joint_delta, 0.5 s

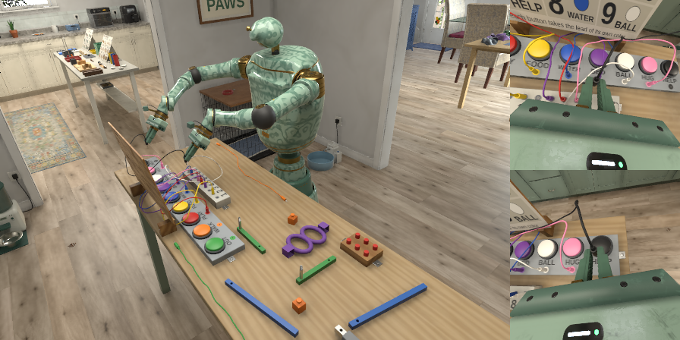R joints 87 53 -94 90 64 -48 58, 659 -294 147, 69 12 -71, 17 -99 0, 11. L joints 91 17 -101 97 61 -84 113, 589 15 151, 70 -8 -71, -10 -99 1, 11. Torso joints 322. Base. Camera 1063 1287 836, -47 -73 -50, -82 57 -6

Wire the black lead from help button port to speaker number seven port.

R410504505506370555558489 L440496453547429455606489 B500500500
